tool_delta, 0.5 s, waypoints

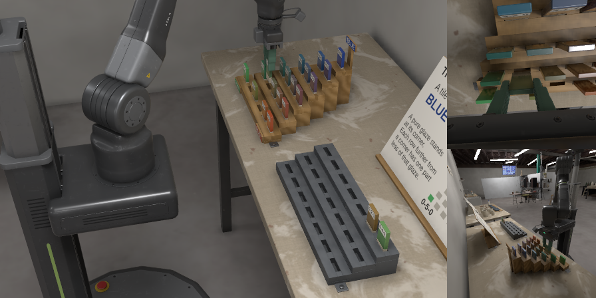R 112 861 1589, 0 100 0, 20 0 -98, 35. Base. Camera 1802, -2 59 80, 100 3 0

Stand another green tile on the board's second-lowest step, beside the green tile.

R500502502500500500466 B500500500
